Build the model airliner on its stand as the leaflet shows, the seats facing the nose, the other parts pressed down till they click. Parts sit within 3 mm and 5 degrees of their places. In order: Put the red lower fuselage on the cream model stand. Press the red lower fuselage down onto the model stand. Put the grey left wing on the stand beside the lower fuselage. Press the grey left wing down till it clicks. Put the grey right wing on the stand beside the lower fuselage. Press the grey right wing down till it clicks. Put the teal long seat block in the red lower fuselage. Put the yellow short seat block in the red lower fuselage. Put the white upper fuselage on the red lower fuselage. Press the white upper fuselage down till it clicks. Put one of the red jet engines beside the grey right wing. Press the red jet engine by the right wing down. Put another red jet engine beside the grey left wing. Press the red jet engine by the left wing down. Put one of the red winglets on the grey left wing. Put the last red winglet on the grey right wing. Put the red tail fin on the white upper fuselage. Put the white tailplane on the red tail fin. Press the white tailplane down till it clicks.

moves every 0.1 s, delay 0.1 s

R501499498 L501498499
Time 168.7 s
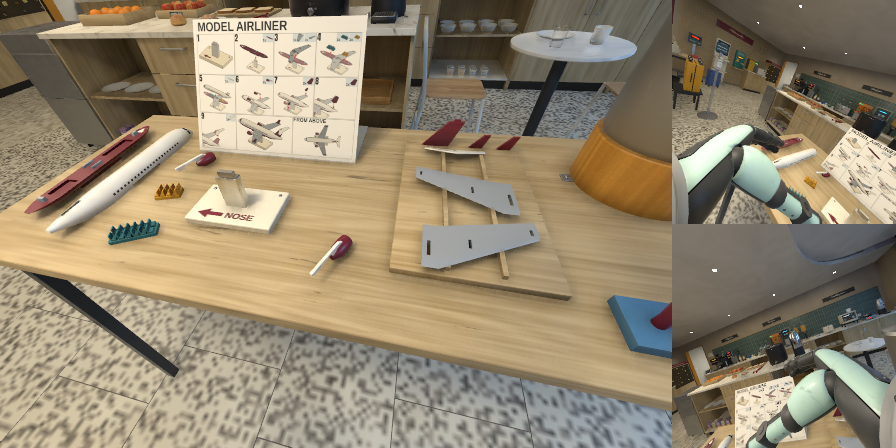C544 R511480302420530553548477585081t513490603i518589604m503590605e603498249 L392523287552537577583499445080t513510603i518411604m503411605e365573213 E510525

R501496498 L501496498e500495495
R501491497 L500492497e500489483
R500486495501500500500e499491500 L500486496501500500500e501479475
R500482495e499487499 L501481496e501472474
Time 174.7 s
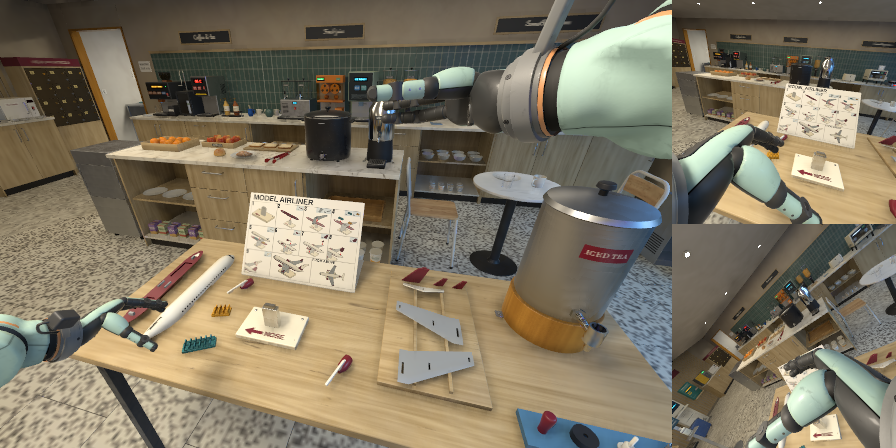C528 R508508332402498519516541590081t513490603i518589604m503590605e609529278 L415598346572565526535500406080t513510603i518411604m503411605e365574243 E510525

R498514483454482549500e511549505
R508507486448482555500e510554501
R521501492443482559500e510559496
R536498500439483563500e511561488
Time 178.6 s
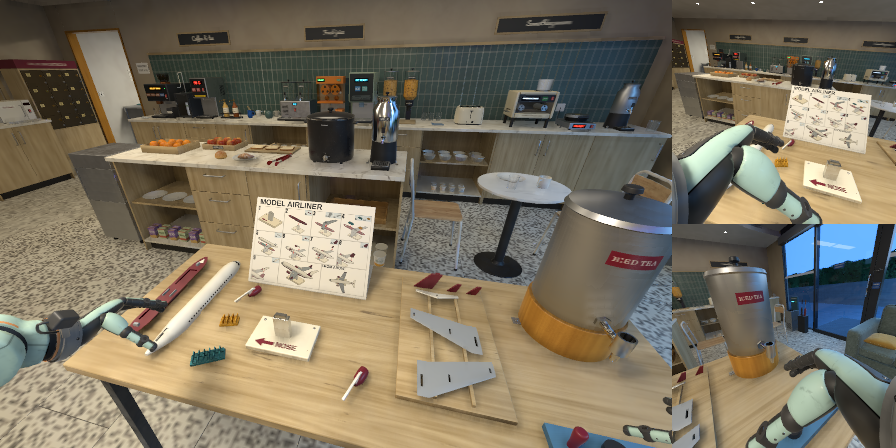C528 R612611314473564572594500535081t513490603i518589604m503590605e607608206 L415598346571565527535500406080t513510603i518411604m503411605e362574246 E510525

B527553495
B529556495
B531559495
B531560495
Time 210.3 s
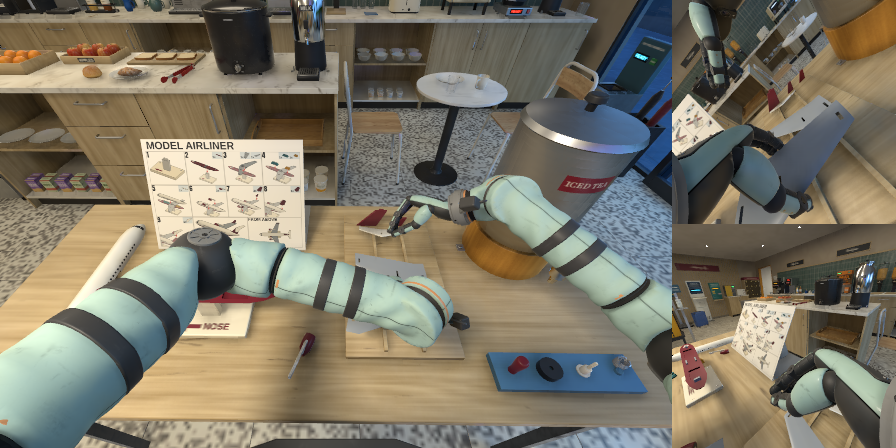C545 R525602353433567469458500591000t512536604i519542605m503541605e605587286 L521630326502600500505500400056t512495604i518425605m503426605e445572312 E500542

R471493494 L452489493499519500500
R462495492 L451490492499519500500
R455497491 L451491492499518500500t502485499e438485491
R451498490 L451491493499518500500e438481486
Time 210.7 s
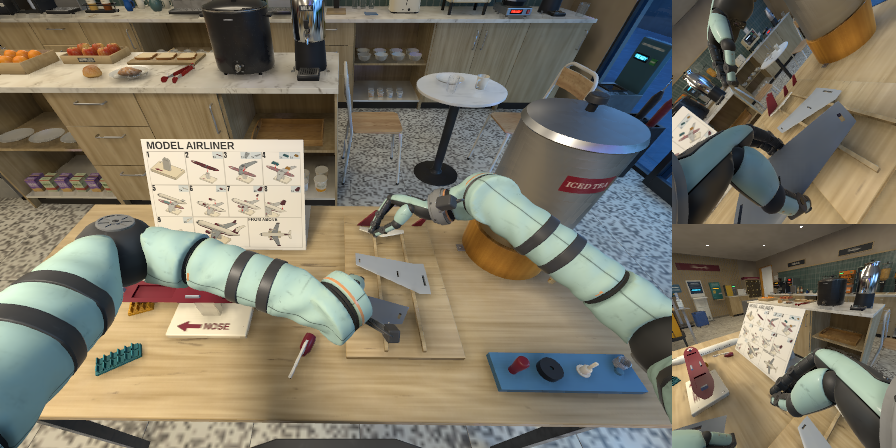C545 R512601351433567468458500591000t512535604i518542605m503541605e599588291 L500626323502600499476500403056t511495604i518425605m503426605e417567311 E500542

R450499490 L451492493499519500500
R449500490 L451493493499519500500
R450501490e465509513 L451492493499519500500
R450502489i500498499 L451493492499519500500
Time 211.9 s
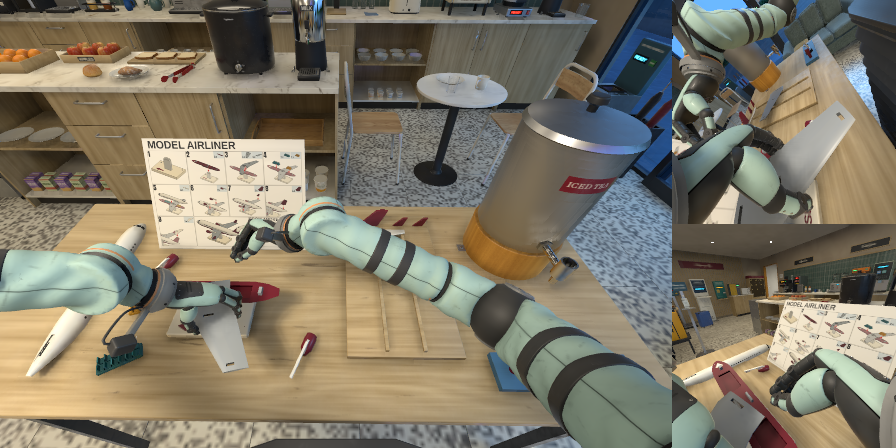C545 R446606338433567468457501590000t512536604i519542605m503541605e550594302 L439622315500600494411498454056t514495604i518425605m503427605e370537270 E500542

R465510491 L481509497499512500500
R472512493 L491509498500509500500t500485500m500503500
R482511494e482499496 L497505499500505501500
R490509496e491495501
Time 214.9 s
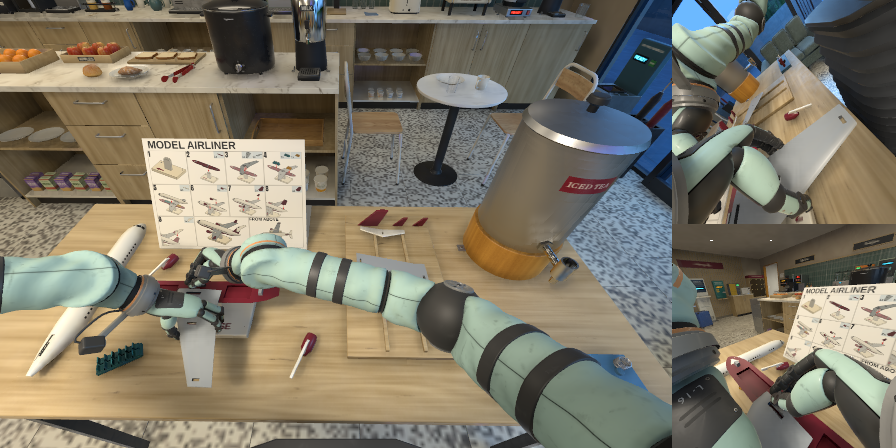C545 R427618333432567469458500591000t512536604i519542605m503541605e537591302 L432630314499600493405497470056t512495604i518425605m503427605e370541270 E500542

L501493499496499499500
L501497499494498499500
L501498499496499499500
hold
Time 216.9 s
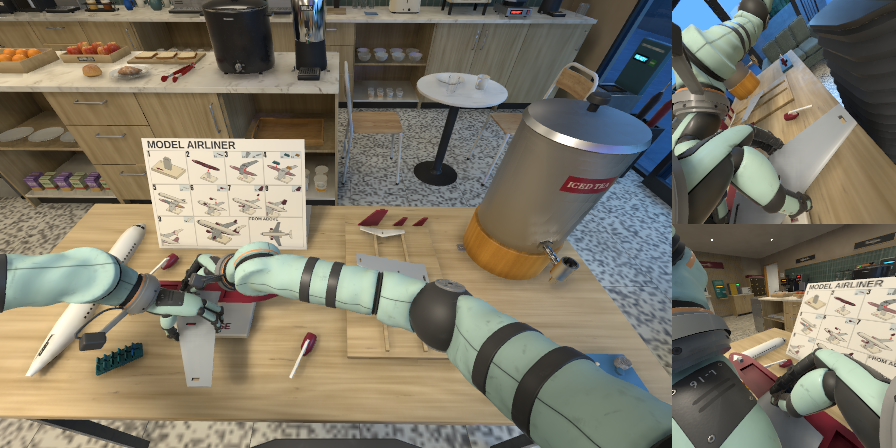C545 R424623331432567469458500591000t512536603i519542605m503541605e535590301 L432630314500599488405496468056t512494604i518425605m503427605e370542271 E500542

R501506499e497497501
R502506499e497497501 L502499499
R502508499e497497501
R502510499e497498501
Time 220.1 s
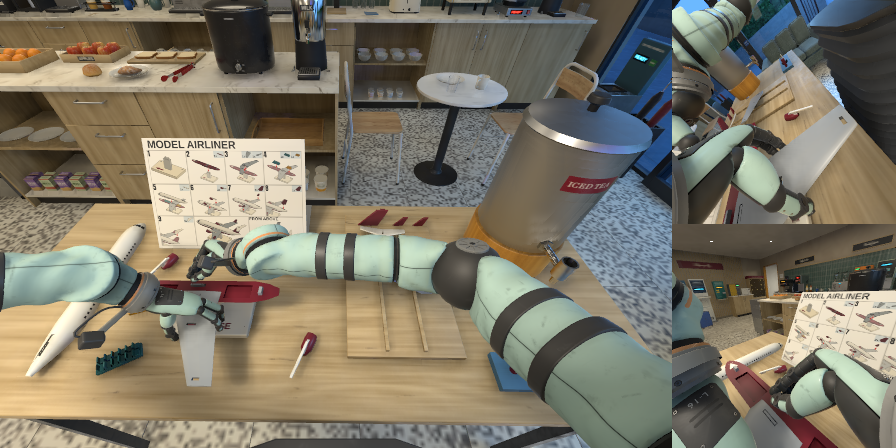C545 R430614334432567469458500591000t512535603i519542605m503541605e541577310 L432629314500599488405496468064t513498605i518420605m503423606e370542271 E500542

hold
Ri499498499 Lm500497499
L501498499m500501500
L501496499
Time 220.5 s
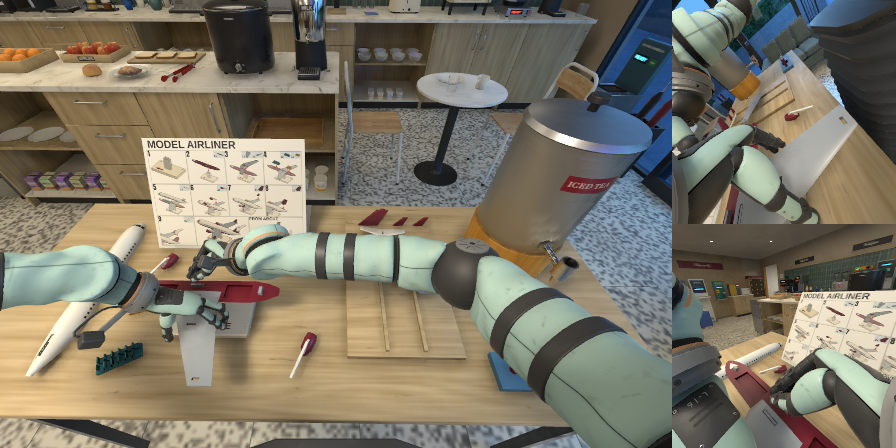C545 R430614334432567469458500591000t512535604i518542605m503541605e541577310 L432629314500599488405496468080t513507604i518414605m503412605e370542271 E500542

L501491500
Ri500497499 L501486500
L502480500
L501475501
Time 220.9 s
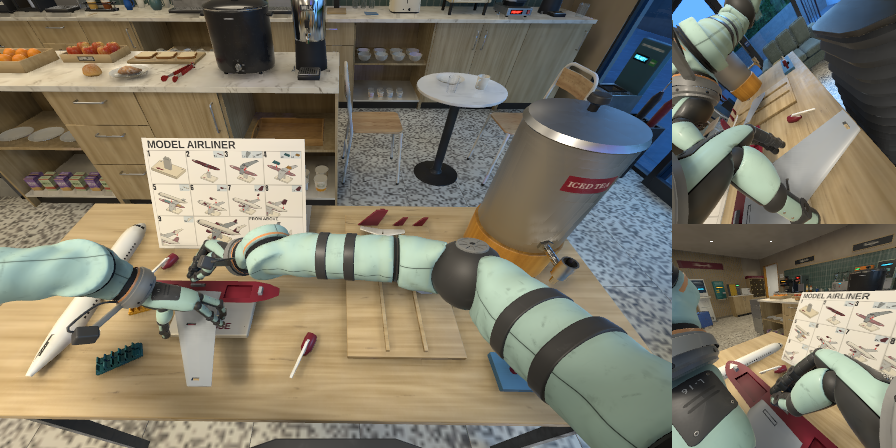C545 R430614334432567469458500591000t512536604i518542605m503541605e541577310 L432625314500599488405496468080t513508604i518414605m503413605e370540270 E500542

L501474501
L502477501
L501484501
L501493499
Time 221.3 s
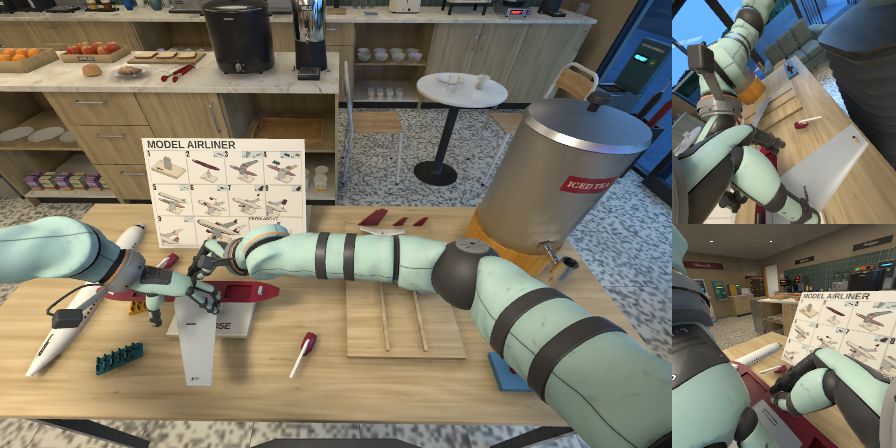C545 R430614334432567469458500591000t512536604i519542605m503541605e541577310 L432615315500599488405496468080t513508604i518414605m503413605e369536266 E500542

hold
hold
R508493501501502500500 L501498499t500502500i500498499m500499500
R517487504501504500500 Lm500498500
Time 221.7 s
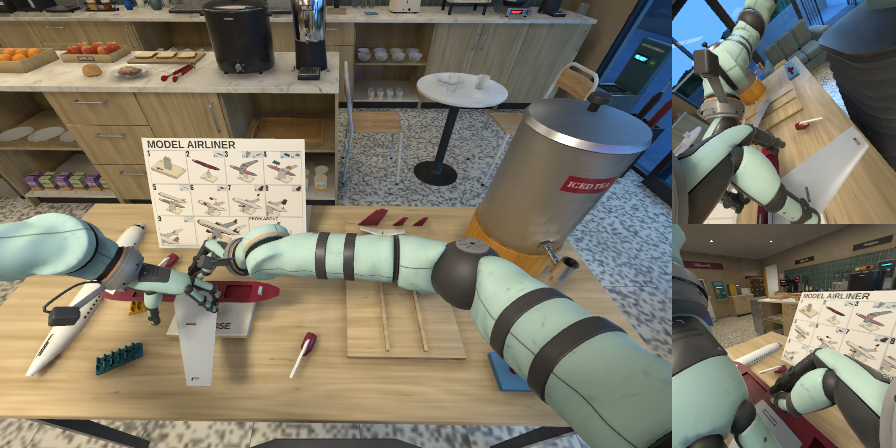C545 R430613334432567469459500591000t512536604i519542605m503541605e541577310 L432615315500599488405496468080t513508604i518414605m503413605e369535266 E500542

R527485507500505500500t500502499 Li500497499
R534483509499506501500 L503498500m500499500
R540482511500506501500 L510496503500497500500
R544482512500506500500i500498499e538491503 L519495507501494500500
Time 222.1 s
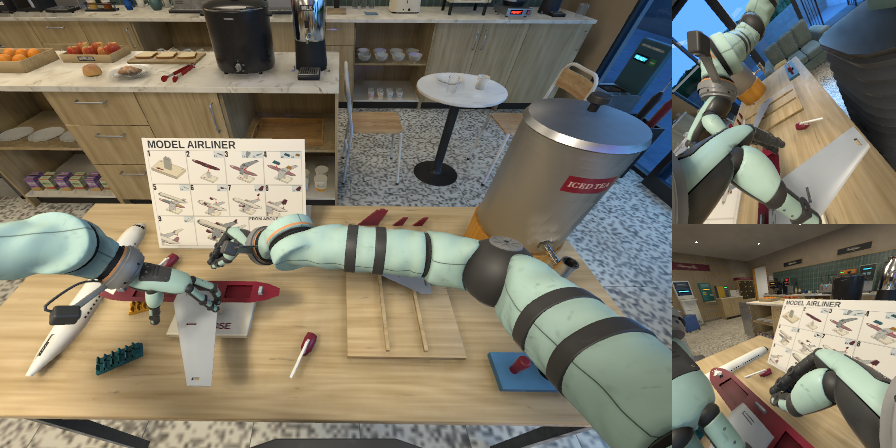C545 R442607338429566475467500594000t512535604i519542605m503541605e552578311 L433614316500599488406496467080t513510603i518413605m503411605e370535266 E500542

R545483513499506500500e539489501 L529497512501492500500
R546483514500506501500e539490499 L537499516501490500500e516497532
R546484514500506500500 L543501518502488501500
R546483513499506500500 L547502520502488501500
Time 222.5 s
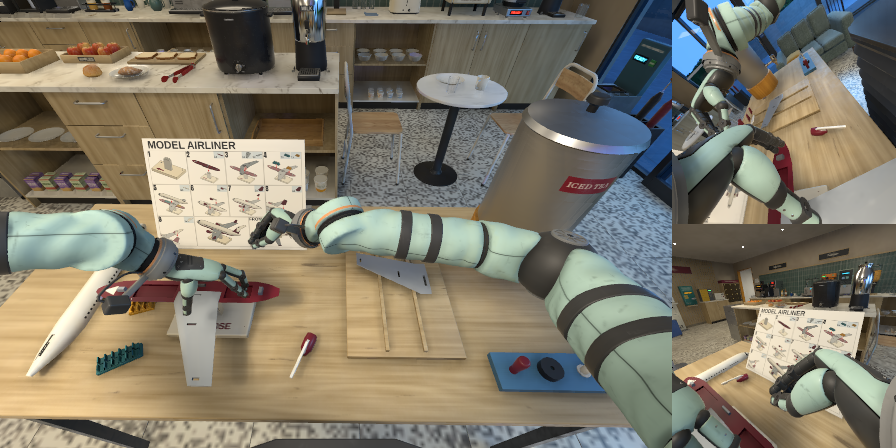C545 R462600345427566483476499597000t512535604i519542605m503541605e570575311 L446614322501599489411496455080t513510604i518412605m503411605e374535276 E500542

R546483513500506501500 L549502520502489500500
R546484514500507500500 L549503520503489500500
R546485513500507500500 L549504521503489500500
R546485513500506500500 L548506521503488500500
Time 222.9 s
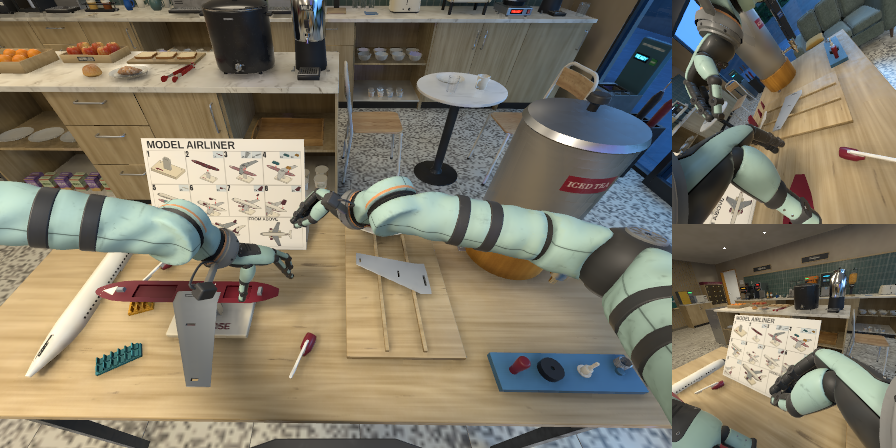C545 R484592352425565491488499599000t512535604i519542605m503541605e590569306 L470617333502600491421496439080t513510604i518412605m503411605e391536298 E500542

R546486513499506500500e532481486 L548506521503488500500
R546487513500506501500e531481484 L548506521502488500500
R546487514500506501500 L548507521502488500500
R546488514500507500500 L548508521503489500500
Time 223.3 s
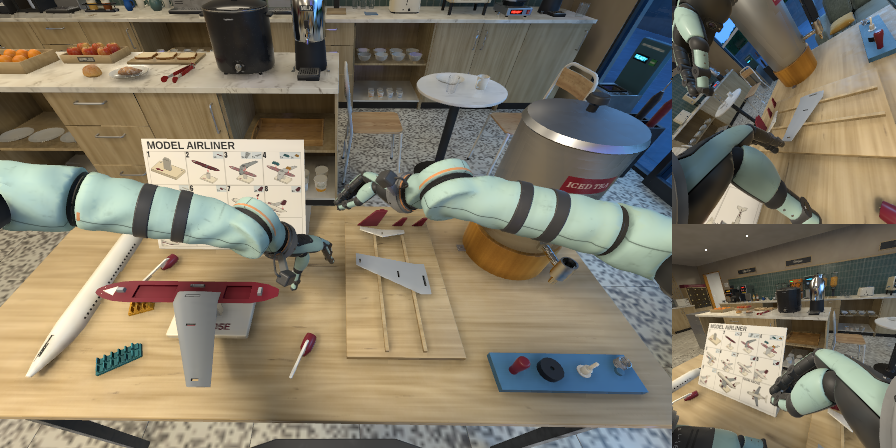C545 R505587359424565498497500600000t512535604i519542605m503541605e603561299 L491620343502600494433497425080t513510604i518412605m503411605e409545310 E500542

R546489514500507500500t501503499i499497499 L547509521503489501500
R545490513500506500500 L547510520502488501500
R543492513500506500500 L547511520502488500500
R541495512500507500500 L545512520503488500500
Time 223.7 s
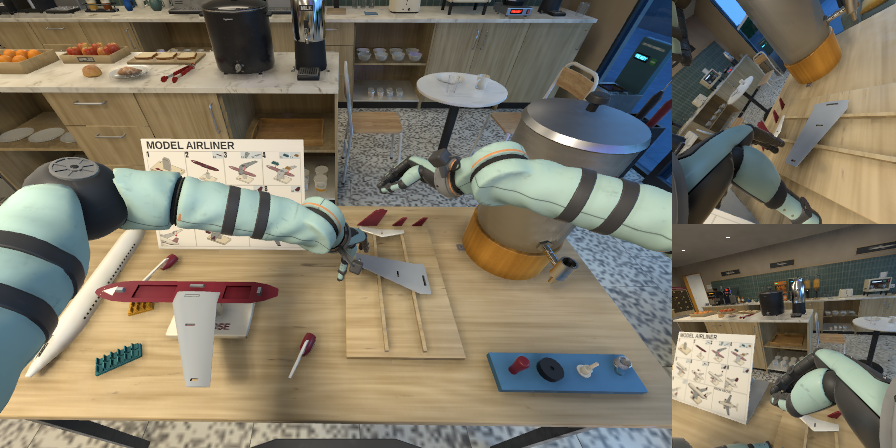C545 R523584365424564505506500600000t512536604i519542605m503541605e611556293 L509625351502600496446497416080t513510604i518412605m503411605e426551315 E500542

R534499510500506500500 L543514519503488501500
R527502508500505500500 L540515517503489501500
R518506505500504500500 L532515514502490501500e550518489
R509507502500503500500 L524515511502491500500e545516488
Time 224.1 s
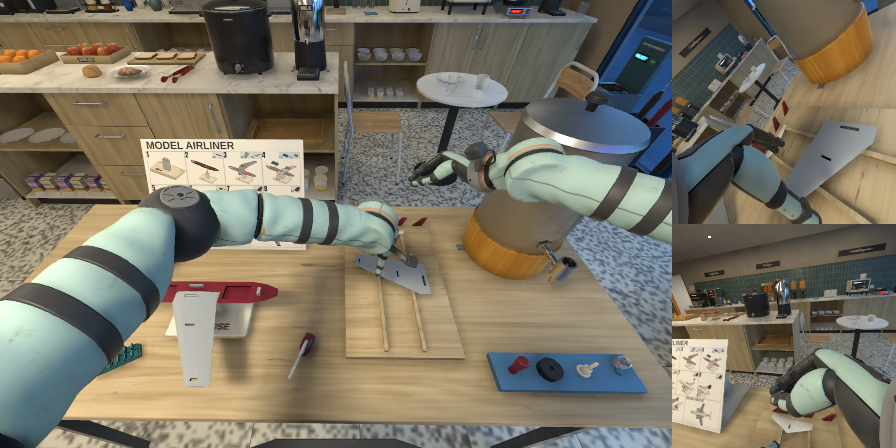C545 R537584370424564511515500599000t512536604i519542605m503541605e616553287 L527632360500600498460498408080t513510604i518412605m503411605e450560315 E500542

R502504500 L515514507502493500500e533516488
Ri499498499 L507512503502494500500
Rt500502499 L502506501
hold
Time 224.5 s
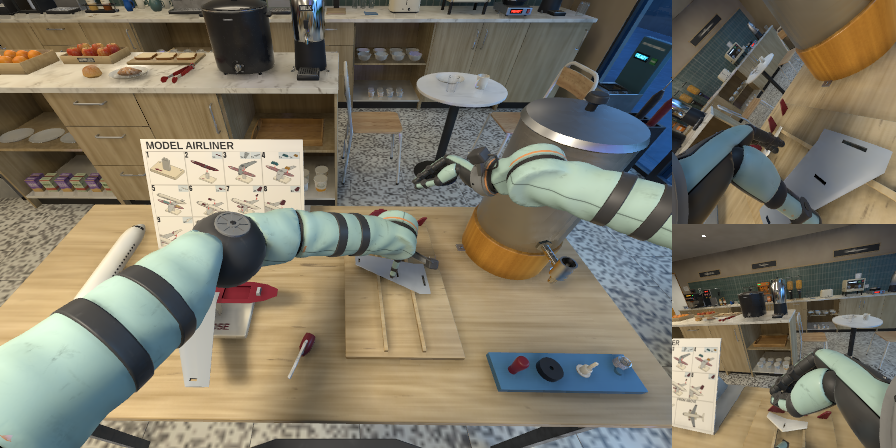C545 R539587371424564513517500599000t512536604i518542605m503541605e616554286 L534638363500600499470499405080t513510604i518412605m503411605e464566310 E500542

hold
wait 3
L498499498
R497498499 L496499498
hold
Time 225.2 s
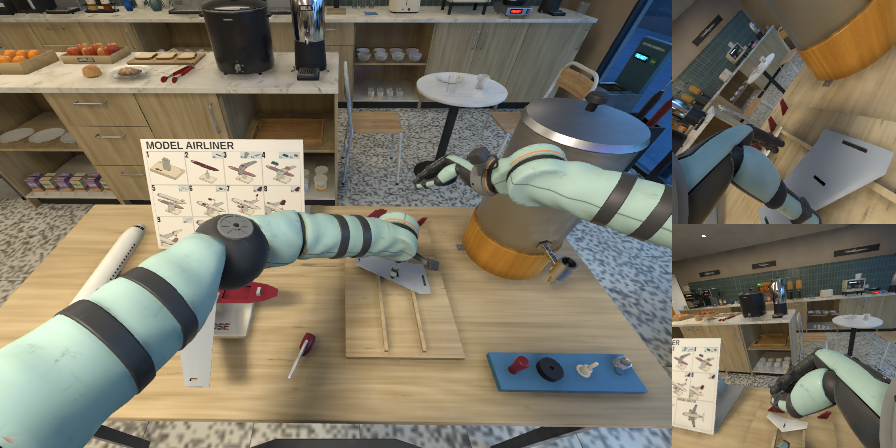C545 R539587371424564513517500599000t512535603i518542605m503541605e616554286 L534638363500600500470500405080t513510604i518412605m503411605e464566309 E500542

hold
hold
L500507498
L500516498
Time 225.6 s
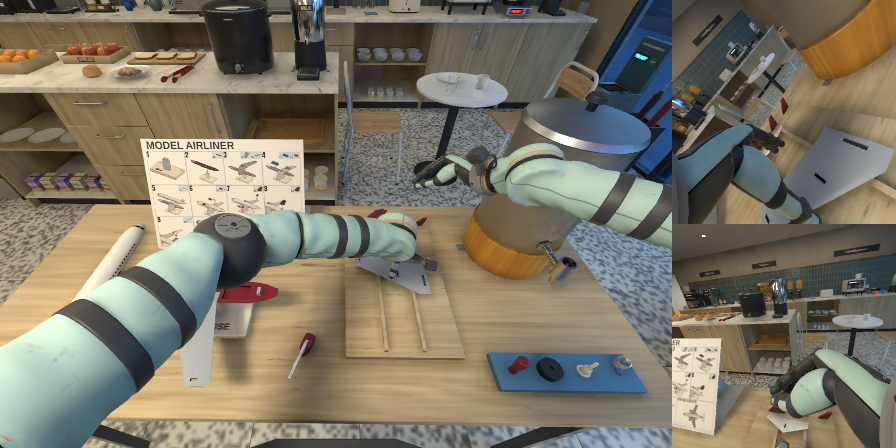C545 R538586371424564513517500599000t512535603i518542605m503541605e616554286 L533638363500600500470500405080t513510604i518412605m503411605e464566310 E500542

L499519499e506521490
L498517499
L498514498
L499510498
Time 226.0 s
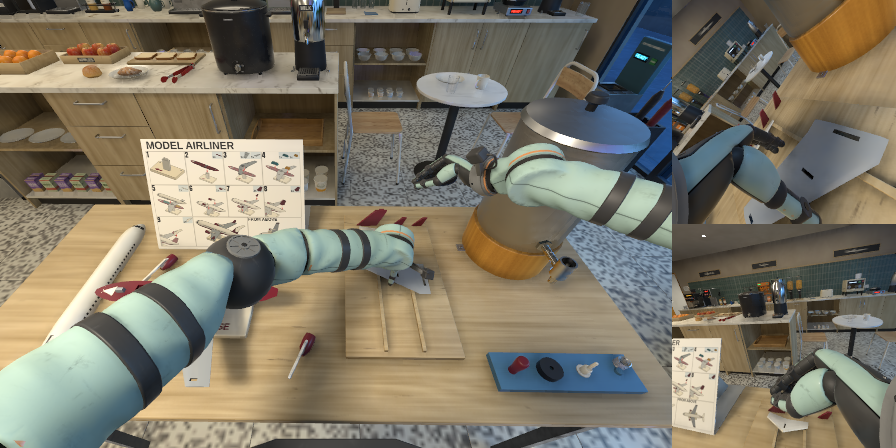C545 R538586371424564513517500599000t512535603i518542605m503541605e616554286 L533647363500600500470500405080t513510604i518412605m503411605e467574306 E500542

L499506498
L499503498
L499500499
hold
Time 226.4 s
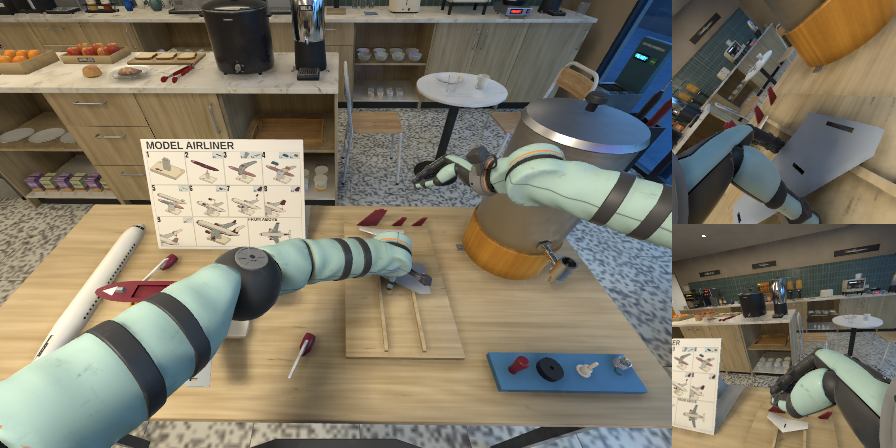C545 R538586371424564513517500599000t512535603i518542605m503541605e616554286 L534650363500600500470500405080t513510604i518412605m503411605e468576305 E500542

hold
Lt500494501i500503501m500503500
Lt500492501i500505501m500505500
Li500505500m500505500
Lt500495500i500502500m500505500
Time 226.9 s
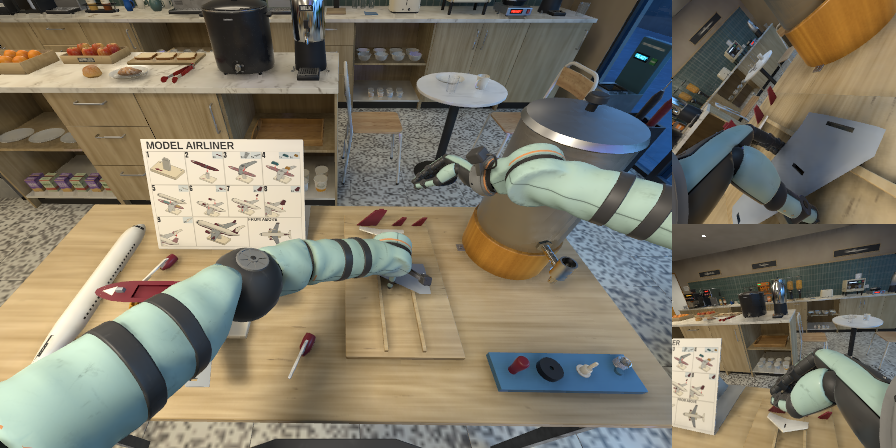C545 R538586371424564513517500599000t512535603i518542605m503541605e616554286 L534650363500600500470500405075t513503605i518417606m503415605e468576304 E500542

Lt500496500i500499499m500505500
Lt500496500i500495498m500505500
Lt500501500i500493498m500505500
Lm500505500
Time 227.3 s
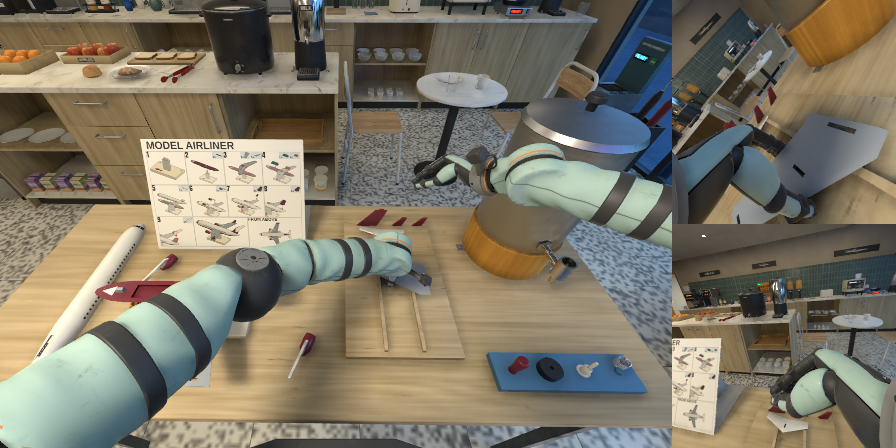C545 R538586371424564513517500599000t512535603i518542605m503541605e616554286 L534650363500600500470500405067t513500604i518419607m503421605e468576304 E500542

Lm500505500
Li500496499m500505500
Lm500505500
Lm500505500
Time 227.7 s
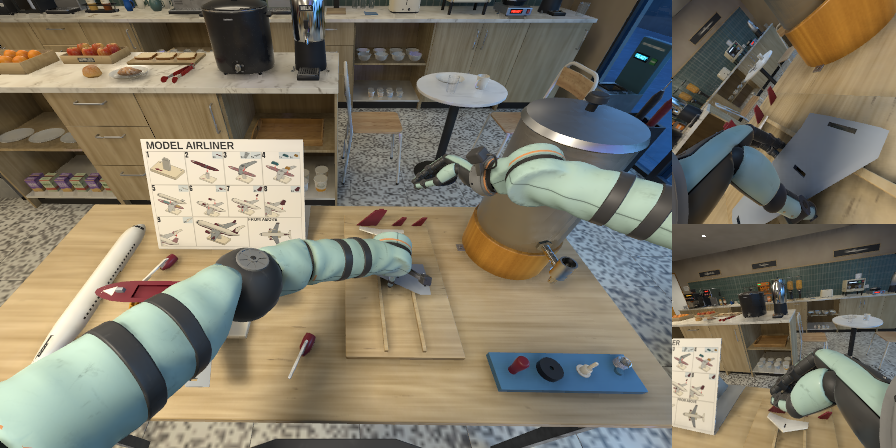C545 R538586371424564513517500599000t512535603i518542605m503541605e616554286 L534650363500600500470500405069t513502604i518415605m504426605e468576304 E500542

Lt500496500i500501500m500501500
Lt500490501i500505502m500501500
Lt500484501i500509502m500503499
Lt500485501i500508502m500505499
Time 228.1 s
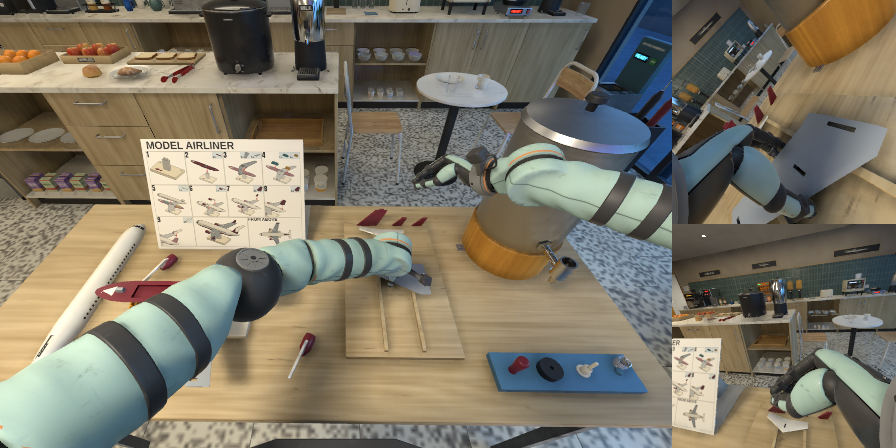C545 R538586371424564513517500599000t512535603i518542605m503541605e616554286 L534650363500600500470500405061t513496605i518418606m503427605e468576304 E500542

Lt500488500i500508502m500508499
L498497498
L499495498
L499492499
